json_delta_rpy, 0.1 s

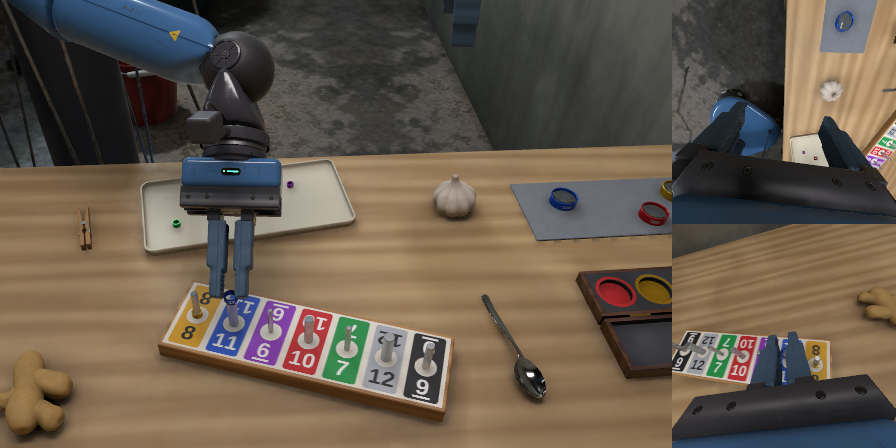R 526 -341 81, 44 -68 -59, -84 -54 0, 13. L 558 91 197, 8 -2 -100, 48 -87 6, 94. Camera 805 -637 546, -35 63 -69, 85 52 4

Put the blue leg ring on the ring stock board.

{"right": {"position": {"x": 0.0, "y": 0.5, "z": -2.0}, "grip": 0.00}}
